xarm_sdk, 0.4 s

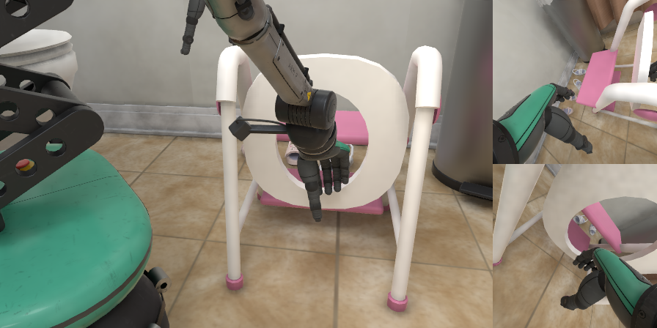R 495 -218 215, 9 -14 -99, 73 68 -3, 71, tips 15 4 125, 21 90 126, 4 90 125, -12 91 122, -27 93 108. L 461 67 442, 0 0 -100, -100 0 0, 96, tips 15 12 123, 21 -106 124, 4 -106 125, -13 -107 122, -28 -104 102. Camera 81 -658 583, 47 76 -44, 84 -54 -4
right.set_servo_cartesian([495.5, -218.4, 215.1, -178.1, 9.3, 133.2])
right.set_gripper_position(630)
right.move_thumb(15.2, 3.7, 124.7)
right.move_index(21.0, 89.6, 125.8)
right.move_middle(4.0, 90.1, 125.4)
right.move_ring(-12.4, 91.3, 121.7)
right.move_little(-27.3, 92.6, 107.9)
left.set_servo_cartesian([461.5, 67.5, 442.4, -179.9, 0.2, -90.0])
left.set_gripper_position(850)
left.move_thumb(15.0, 12.0, 123.1)
left.move_index(21.1, -105.7, 124.2)
left.move_middle(4.0, -106.2, 125.3)
left.move_ring(-12.6, -106.9, 121.5)
left.move_little(-28.1, -104.4, 102.2)

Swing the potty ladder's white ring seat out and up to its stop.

right.set_servo_cartesian([551.5, -164.4, 210.6, -178.1, 9.4, 133.2])
right.set_gripper_position(632)
right.move_thumb(15.3, 3.5, 124.7)
right.move_index(21.0, 89.8, 125.8)
right.move_middle(4.0, 90.3, 125.4)
right.move_ring(-12.5, 91.1, 121.7)
right.move_little(-27.2, 92.7, 107.8)
left.set_servo_cartesian([461.4, 67.6, 442.1, -180.0, 0.2, -90.0])
